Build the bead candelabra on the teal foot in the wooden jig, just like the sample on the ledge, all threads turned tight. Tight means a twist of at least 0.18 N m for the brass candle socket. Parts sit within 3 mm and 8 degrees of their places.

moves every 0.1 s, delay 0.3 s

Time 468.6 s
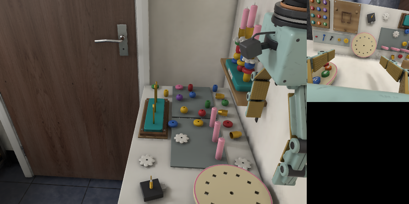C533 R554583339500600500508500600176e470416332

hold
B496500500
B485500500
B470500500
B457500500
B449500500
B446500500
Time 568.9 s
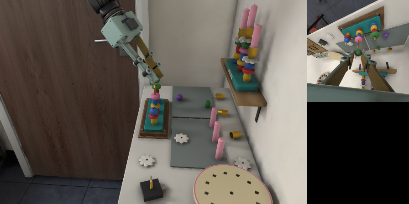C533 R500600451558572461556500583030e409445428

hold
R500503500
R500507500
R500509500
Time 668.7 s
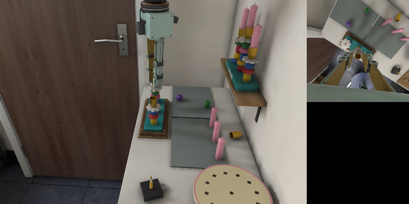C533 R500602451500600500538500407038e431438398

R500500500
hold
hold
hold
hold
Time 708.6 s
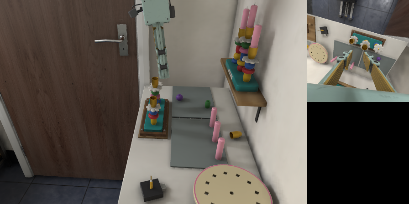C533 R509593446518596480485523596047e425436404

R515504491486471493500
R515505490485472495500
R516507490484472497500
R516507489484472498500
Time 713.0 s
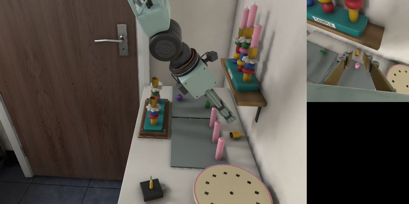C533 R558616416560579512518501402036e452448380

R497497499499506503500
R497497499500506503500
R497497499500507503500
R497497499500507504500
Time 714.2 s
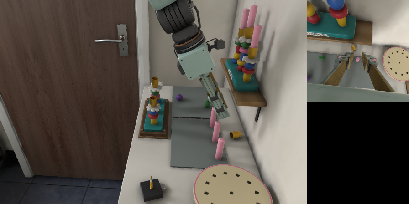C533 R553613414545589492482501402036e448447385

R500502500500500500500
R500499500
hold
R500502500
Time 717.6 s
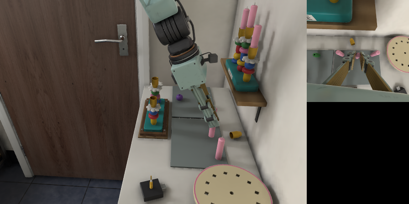C533 R548626415543590491479500402019e451453390

hold
hold
hold
R500500500500500500511
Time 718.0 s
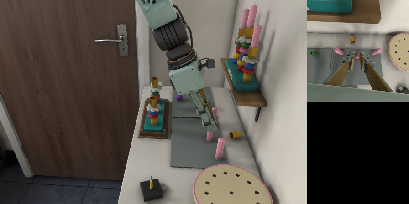C533 R547628415543590491479500402019e452455391

hold
hold
hold
hold
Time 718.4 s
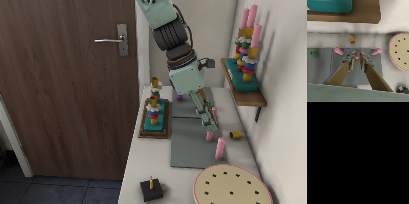C533 R547628415543590491479500402028e452454390

hold
hold
hold
hold
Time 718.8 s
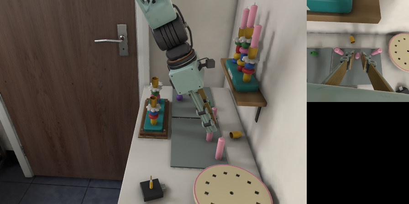C533 R547628415543590491479500402030e452454390

hold
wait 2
R497489502
R494476504500500500506
R497468510501502502500
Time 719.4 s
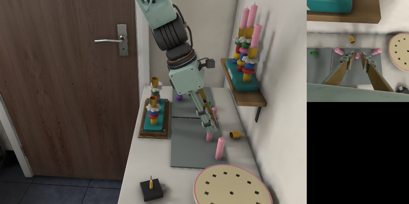C533 R547628415543590491479500402030e452454390

R503469516501504504500
R509477524501506505500
R515485532501507505500
R518497534501506505500
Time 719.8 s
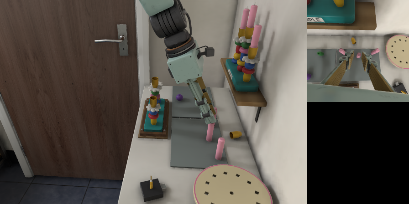C533 R547615420540591490476500403036e447448390

R517506531501505504500
R511509521501503502500
R506509511501501500500
R502505502
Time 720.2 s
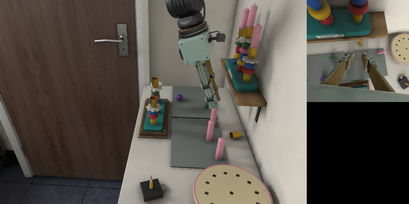C533 R553613432532594488468499405036e450456396

hold
hold
hold
hold
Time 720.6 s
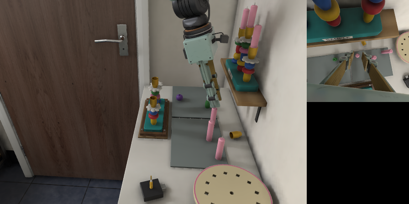C533 R554616435532594488467500406036e451459398

hold
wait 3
R500516500
R500530500
R501533501
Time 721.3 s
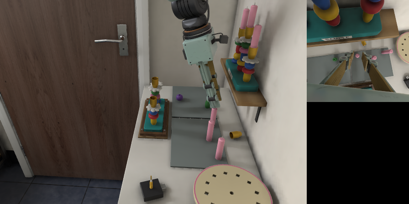C533 R554616435532594489467500406036e451459398

R500521501
R500510500
R500504500
hold
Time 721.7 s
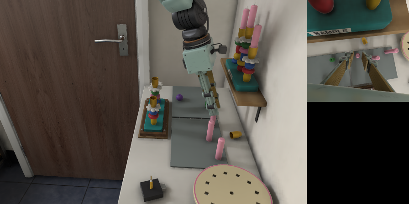C533 R554627435532594488467500406036e455466400

R500500500500500500478
R500500500
hold
hold
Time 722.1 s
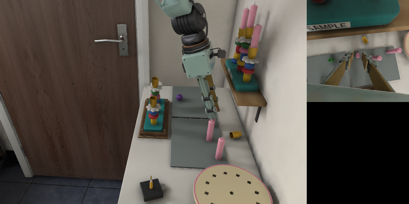C533 R554628435532594489467500406036e455466400

hold
hold
hold
R500500500500500500493
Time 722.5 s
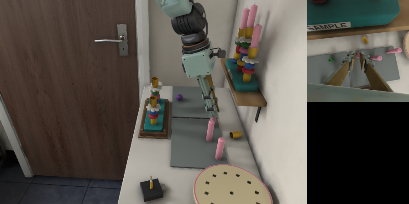C533 R554628435532594488467500406019e455466400

R500500500500500500504
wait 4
R495491501
R490483502
R488488503
R490504502
R494514501
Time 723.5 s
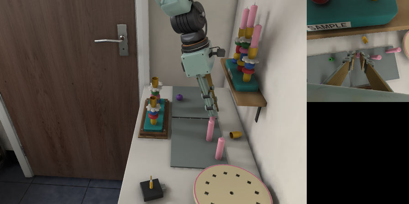C533 R552624436533594489467500406018e453463400

R497511500
R499507500
R500503500
hold
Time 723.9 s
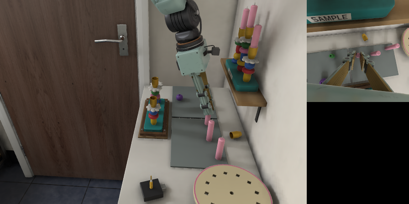C533 R549627436532594488467500406018e452463401

hold
R500500500500500500511
hold
hold
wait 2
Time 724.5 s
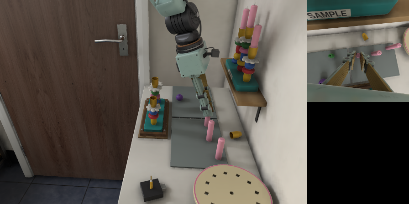C533 R549628436532594488467500406018e453464401

hold
R500483500
R500468500500500500506
R499467500
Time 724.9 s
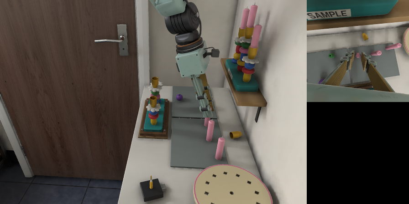C533 R549628436532594488467500406030e453464401

R500481500
R500493499
hold
hold
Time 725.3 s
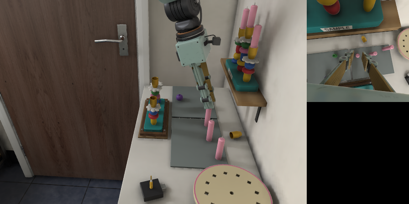C533 R549617436532594489467500406036e449457399

hold
hold
hold
R500516501
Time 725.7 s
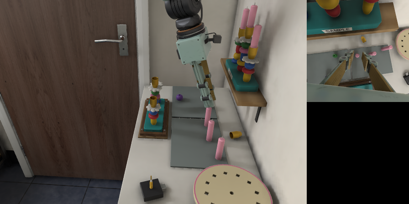C533 R549616436532594488467500406036e449456399

R500530501
R501533501
R500522500
R500509500
R500504500
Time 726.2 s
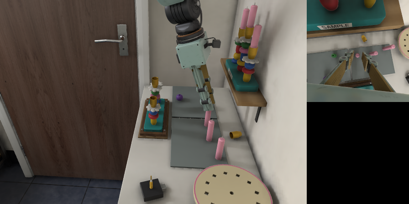C533 R549624436532594488467499406036e452462401

hold
R500500500501500500478
hold
hold
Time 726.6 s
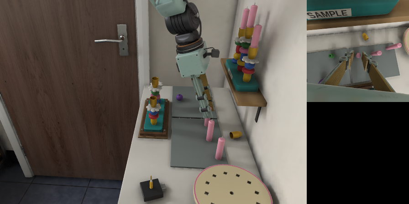C533 R549628436532594488467500406036e453464402

hold
hold
hold
hold
